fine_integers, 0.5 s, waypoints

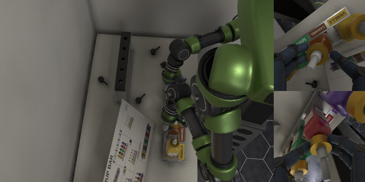R 201 -34 187, -28 8 -96, -59 -80 11, 30, tips 0 -23 144, 12 23 146, -12 25 146. L 164 139 195, -21 -7 -98, 43 89 -15, 41, tips 0 29 145, 12 -29 147, -12 -28 147. Base. Camera 176 617 1548, 13 -39 -91, -96 -29 -1
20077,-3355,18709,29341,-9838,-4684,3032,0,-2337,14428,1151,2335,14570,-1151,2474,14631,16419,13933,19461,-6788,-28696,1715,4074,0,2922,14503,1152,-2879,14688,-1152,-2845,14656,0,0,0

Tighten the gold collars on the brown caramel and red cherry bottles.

20080,-3267,18775,29358,-9834,-4642,1585,0,-1837,14328,1151,1935,14470,-1151,1885,14433,16418,14004,19444,-5914,-28917,1800,4201,0,3022,14603,1152,-2888,14682,-1152,-2945,14656,-9,19,3
